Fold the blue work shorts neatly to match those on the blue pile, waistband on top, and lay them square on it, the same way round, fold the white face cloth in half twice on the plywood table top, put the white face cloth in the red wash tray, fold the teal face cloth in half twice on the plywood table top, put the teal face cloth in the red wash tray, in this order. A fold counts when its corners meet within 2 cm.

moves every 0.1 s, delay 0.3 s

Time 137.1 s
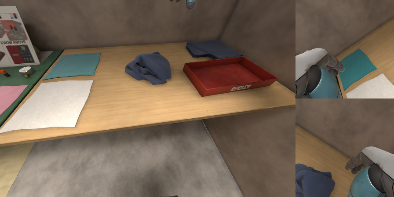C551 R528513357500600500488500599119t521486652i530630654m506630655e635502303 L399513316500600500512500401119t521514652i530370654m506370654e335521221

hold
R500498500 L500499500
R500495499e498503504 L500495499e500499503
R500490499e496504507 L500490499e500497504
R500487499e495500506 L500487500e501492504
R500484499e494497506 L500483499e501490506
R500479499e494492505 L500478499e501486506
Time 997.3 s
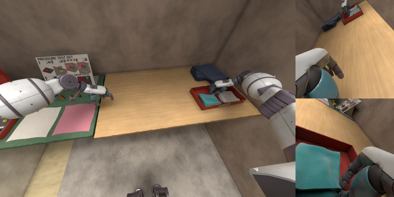C551 R650673406487599505407486533000t522541653i529569654m508554593e637585307 L426648365504600503411504455053t522492654i521391655m509446593e343569260

R500494502t500502501
R500495502
R500495501
R499494501
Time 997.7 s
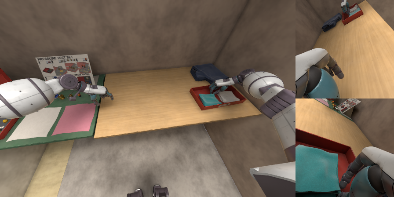C551 R650670407487599505407486533000t522541653i529569654m508554593e638584307 L426648365504600503411505455053t522492654i521391655m509446593e343569260

R500494500
R500494499
R501496499
R500498500
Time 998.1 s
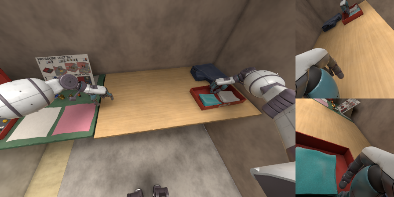C551 R650668407487599505407486533000t522541654i529569654m508554593e639583306 L426648365504600503411505455053t522492654i521391655m509446593e343569260

hold
hold
hold
R500499500500501500500t500498500i495507501
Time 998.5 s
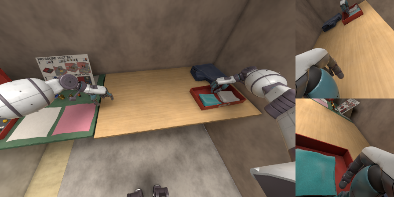C551 R650666407487599505407486533000t522541654i529569654m508554593e640582305 L426648365504600503411505455053t522492654i521391655m509446593e343569260

R499498499500502500500t500495500i495511501
R499498498500503500500t500492500i495513501
R499497498499504500500t500490500i497512500
R500496499499506499500t500489500i498511500
R498496498500506499500t500489500i498511500
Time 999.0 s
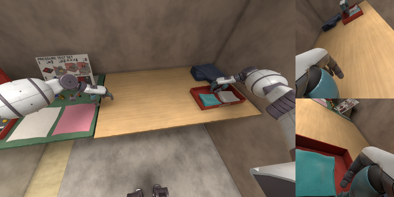C551 R650666407487599505407486534005t522540654i526575655m508554593e642582304 L426648365504600503411505455053t522492654i521391655m509446593e343569260

R499496497500506500500t500488500i499511500
R499496498500506500500t500488500i499511500
R499496498500506500500t500489499i499510499
R498497498500506500500
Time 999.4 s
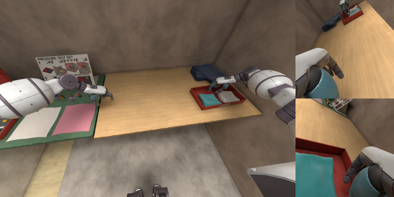C551 R649665407489599505410488541025t521527654i522590655m508554593e647581298 L426648365504600503411505455053t522492654i521391655m509446593e343569260

R499496498500506499500t500496500
R499497498499505499500i500501500
R499496498499505500500
R498496498500506500500
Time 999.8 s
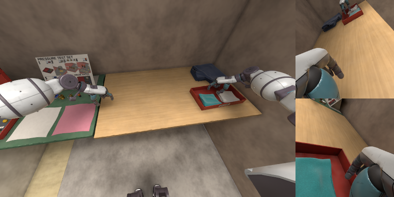C551 R649663406490599505414488549044t521514653i521602655m508554593e652579292 L426648365504600503411505455053t522492654i521391655m509446593e343569260

R499496498500506500500
R499496498500506500500
R498497498500506500500
R499497498500506499500
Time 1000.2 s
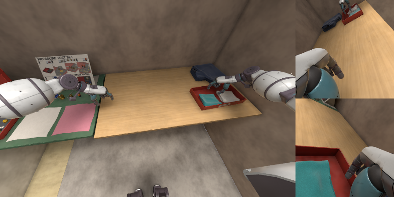C551 R648661405492600505418490556046t521512653i521603655m508554593e656577287 L426648365504600503411505455053t522492654i521391655m509446593e343569260

R499498498499506499500
R499497499499506499500
R499497499500506500500
R499497498500506500500
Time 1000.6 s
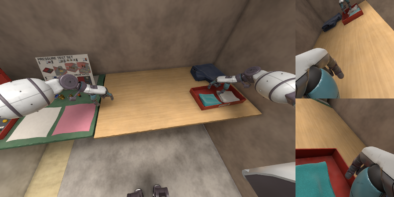C551 R648659404493600505423491564046t521512653i521603655m508554593e659575283 L426648365504600503411505455053t522492654i521391655m509446593e343569260

R499498498500506499500
R499497498500506499500
R498498498499506500500
R499498498499506500500
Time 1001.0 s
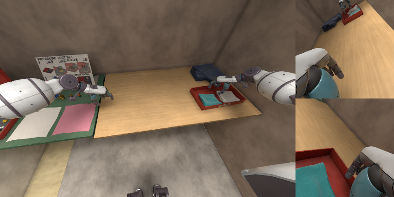C551 R648658404494600505429492570046t521512653i521603655m508554593e661573280 L426648365504600503411505455053t522492654i521391655m509446593e343569260

R499498499500505500500
R499498499500505500500
R500498499500506500500
R499498498499506500500
